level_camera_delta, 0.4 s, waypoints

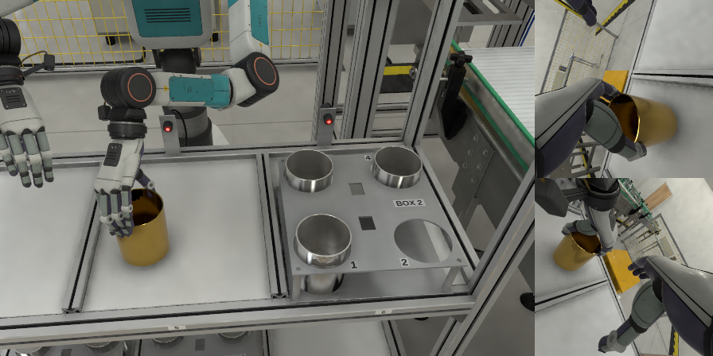R -404 540 606, -10 97 -24, 61 -13 -78, 93, tips 14 -22 116, 22 116 112, 4 117 116, -13 117 112, -28 113 90. L -239 624 575, 29 95 -11, 45 -4 89, 88, tips 17 4 123, 22 -99 120, 4 -98 123, -12 -95 120, -28 -94 102. Camera 733, 1 68 73, 100 -1 0

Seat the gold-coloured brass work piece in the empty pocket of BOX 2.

R500500500t501500500m500500500l500500500 L500494500500500500485t501447491i499520503m500515500r501507501
